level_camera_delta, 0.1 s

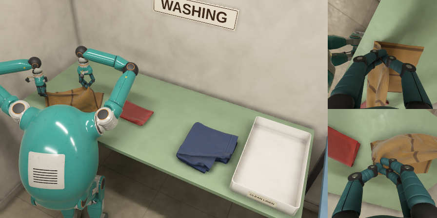R -441 1102 1473, 1 100 -1, -100 1 -2, 0, tips 0 -7 144, 12 4 146, -12 -2 145. L -723 1175 1458, 1 100 0, -8 1 100, 0, tips 0 6 144, 12 1 145, -12 -6 146. Base. Camera 1297, 2 66 75, 100 -3 0

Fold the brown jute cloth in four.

R502508529500501500501t500516491i500485493m500490494 L499505518500501500500t500483490i500511493m500513494 B500500500
